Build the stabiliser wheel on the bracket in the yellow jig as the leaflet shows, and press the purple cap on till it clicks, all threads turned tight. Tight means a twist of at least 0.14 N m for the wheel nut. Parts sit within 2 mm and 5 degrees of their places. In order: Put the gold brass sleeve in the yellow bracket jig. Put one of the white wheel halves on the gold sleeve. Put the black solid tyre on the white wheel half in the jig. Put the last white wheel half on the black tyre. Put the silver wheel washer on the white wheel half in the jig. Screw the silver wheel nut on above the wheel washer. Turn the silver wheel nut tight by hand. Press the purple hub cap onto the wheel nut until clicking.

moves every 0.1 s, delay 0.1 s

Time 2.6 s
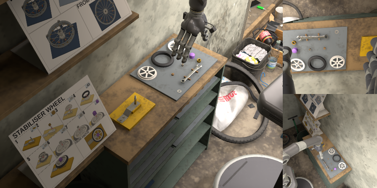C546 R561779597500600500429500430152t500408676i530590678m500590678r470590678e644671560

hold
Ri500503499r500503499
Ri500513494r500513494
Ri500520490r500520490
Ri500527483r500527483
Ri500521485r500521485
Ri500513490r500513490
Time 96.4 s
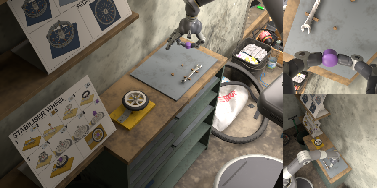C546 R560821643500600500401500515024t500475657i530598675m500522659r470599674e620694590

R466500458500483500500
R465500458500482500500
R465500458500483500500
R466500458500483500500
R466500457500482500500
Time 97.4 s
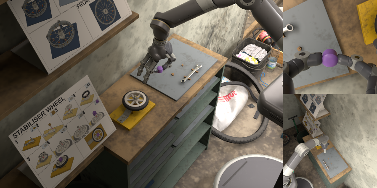C546 R522821597500600500413500450024t500475657i530594676m500522659r470596676e602701576

R466500458500483501500
R466500458500483501500
R467502459500484501500
R469505462500487501500
R474507469500491500500
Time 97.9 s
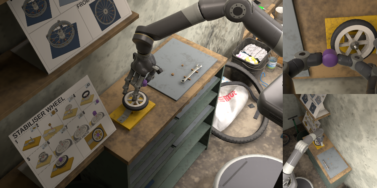C546 R503821574500600500433500425024t500475657i530594676m500522659r470596676e591712567

R482508478500495500500
R490506488
R497502495
hold
hold
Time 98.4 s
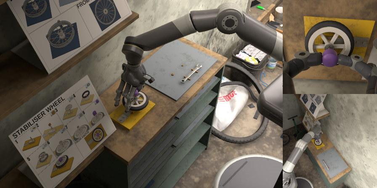C546 R496824566500600500438500421024t500475657i530594676m500522659r470596676e587717564

hold
R500505501t500511496m500482491
R501510502t500511495m500481490
R501513501t500512495m500480490
R500513500
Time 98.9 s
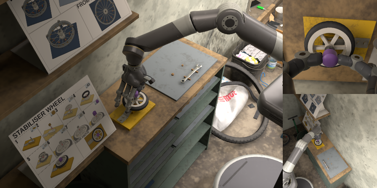C546 R496826566500600500438500421023t500476657i530594676m500522659r470596676e587718564

R500511500
R500508500
R500507500
R500508500
R500508500
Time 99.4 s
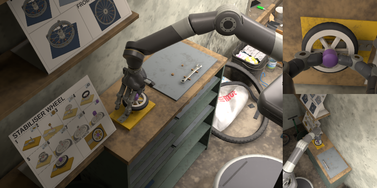C546 R496831566500600500438500421023t500476657i530594676m500522659r470596676e585720565

hold
R500504500
R500501500
R500498500
R500496500
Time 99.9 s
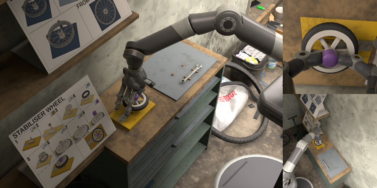C546 R496831566500600500438500421023t500476657i530594676m500522659r470596676e586720565

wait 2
R500497500t500509496m500484492
R500494500t500503499m500494498
R500486500t500499500m500501500
R501476500t500498499m500502499
R508465499t500497499m500502498
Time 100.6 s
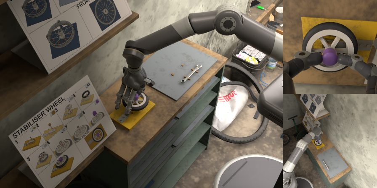C546 R496827566500600500438500421025t500475658i530594676m500523660r470596676e587717564

R518465497t500491500i500511494m500509500r500511494
R531473494t500488505i500520489m500516509r500517491
R544483493t500485514i500520488m500519517r500517490
R548488493t500486515i500517488r500515490
R544489492i500511491m500506507r500513490
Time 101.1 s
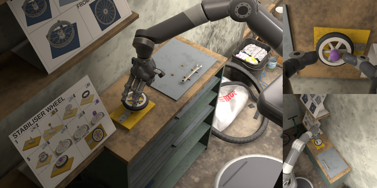C546 R511813563499600500438500421059t500460667i530614665m500543673r470612667e602696564

R533492494i500508494
R522495496r500505495
R511498499i500502499
Rt500500499r500502499
hold
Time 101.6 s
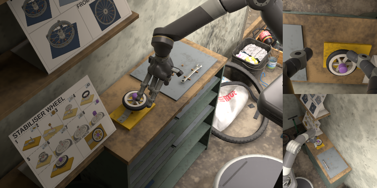C546 R524809561499600500438500421070t500453674i530625657m500545676r470623658e610689562

hold
Ri500501499
hold
hold
hold
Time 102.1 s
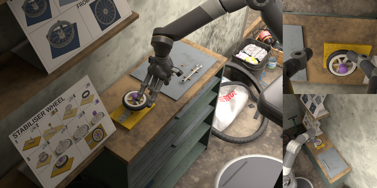C546 R524809561500600500438500421070t500452674i530623658m500545676r470625657e609689563

hold
hold
hold
hold
